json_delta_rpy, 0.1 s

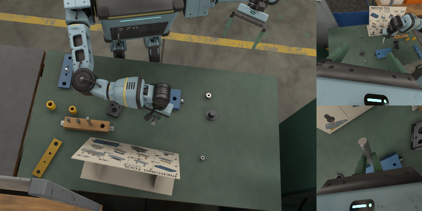R 497 23 982, 9 -5 -99, -53 -85 -1, 19. L 348 348 1309, 63 -46 -62, -62 -78 -6, 110. Base. Camera 931 -120 2349, -33 11 -94, 16 99 5

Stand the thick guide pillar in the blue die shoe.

{"right": {"position": {"x": -6.7, "y": 6.3, "z": 2.6}, "rotation": {"roll": -1.3, "pitch": -2.8, "yaw": 6.7}, "grip": 0.00}}
